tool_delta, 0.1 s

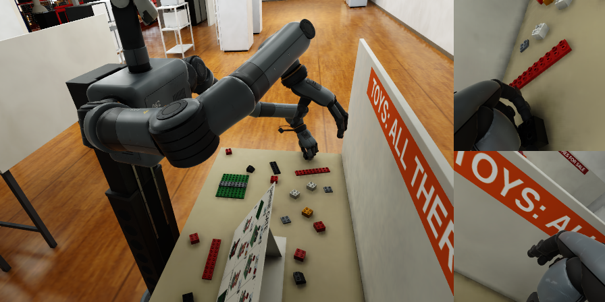R 204 367 653, 0 100 0, 93 0 -37, 96, tips 17 -13 122, 29 106 123, 6 107 125, -18 107 121. L 341 839 1174, 21 98 3, -36 5 93, 17, tips 17 -22 108, 26 -66 109, 6 -44 75, -13 -41 67. Base. Camera 1606, -5 55 84, 100 9 0

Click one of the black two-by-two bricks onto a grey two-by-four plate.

R500500500 L501500499500500500483t502484495i499513493m500500497r500500497 B500500500
